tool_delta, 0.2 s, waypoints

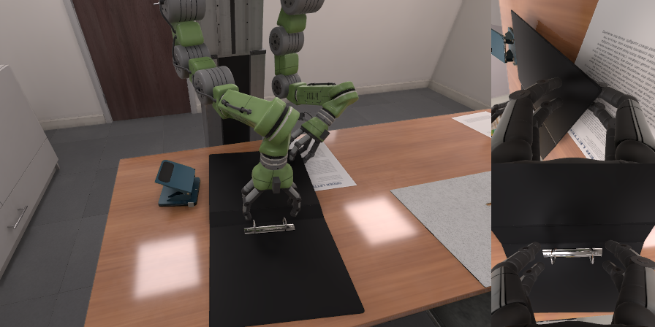R 59 510 482, 0 100 0, 99 0 11, 99, tips 18 -57 147, 18 57 147, -18 58 147, -18 -57 147. L 159 537 747, -60 74 -29, 61 67 43, 35, tips 18 27 147, 18 -25 146, -18 -25 147, -18 24 146. Camera 571, 0 60 80, 100 1 0

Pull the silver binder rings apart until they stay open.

R500500509500499501501t500500500i500500500m500500500r500500500 L500500500500500500499t500500500i500500500m500500500r500500500
